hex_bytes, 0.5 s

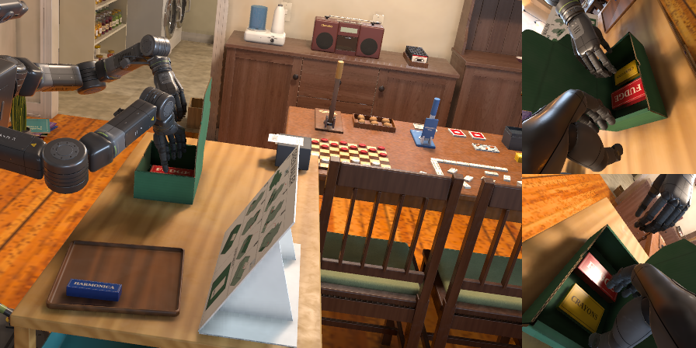R -175 687 1698, 21 98 0, 1 0 100, 74, tips 15 3 124, 21 90 125, 5 93 125, -13 91 122, -28 92 108. L -204 636 1920, 23 97 8, -33 0 95, 30, tips 15 -24 124, 21 -69 126, 4 -69 125, -12 -70 121, -27 -72 109. Base. Camera 779, 5 38 92, 99 -12 0

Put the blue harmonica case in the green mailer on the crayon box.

8653016C18008008003F48008008008008008008008008008008008008008008008007FA7FF800800800AF5800800800800800800800800800800800800800800800800800800
